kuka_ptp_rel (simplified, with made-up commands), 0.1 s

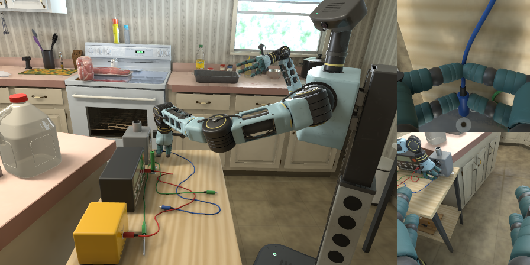R joints 20 39 27 122 -88 90 -108, 464 -270 343, 60 72 -36, 76 -65 -4, 112, tips 19 -66 131, 19 66 131, -19 66 131, -19 -66 131. L joints 65 32 -65 62 73 -76 -37, 621 208 23, 15 -21 -97, -46 85 -26, 0, tips 19 5 109, 19 -7 108, -19 -11 107, -19 11 107. Torso joints 699. Base. Camera -5 1040 567, 45 -81 -39, -87 -50 4

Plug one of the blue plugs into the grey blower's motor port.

L: PTP_REL {A1 0.32, A2 -0.54, A3 0.08, A4 -1.35, A5 0.10, A6 0.01, A7 -0.80}
L: GRIP(0.4)
